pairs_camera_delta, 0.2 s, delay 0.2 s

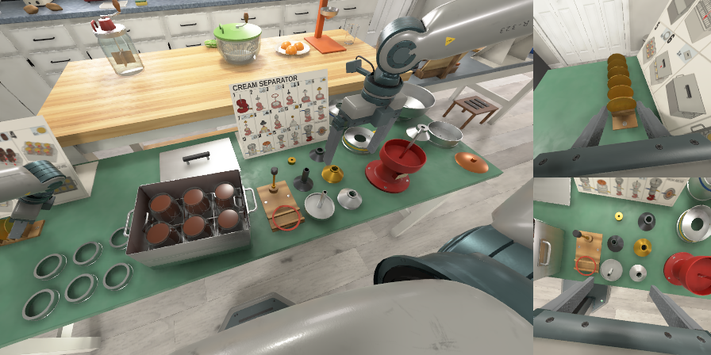R 227 -66 548, 0 61 79, 95 -25 20, 128. L -790 151 647, -71 59 39, -31 -75 58, 66. Base. Camera 654, 0 -61 -79

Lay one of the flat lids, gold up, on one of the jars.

R: position x=+0 y=+0 z=+0 rotation rx=+0.1 ry=+0.0 rz=+0.0 | L: position x=+32 y=-48 z=-56 rotation rx=+1.2 ry=+5.3 rz=-4.0 grip=-10 | base forward=+0 left=+0 turn_left=+0.0
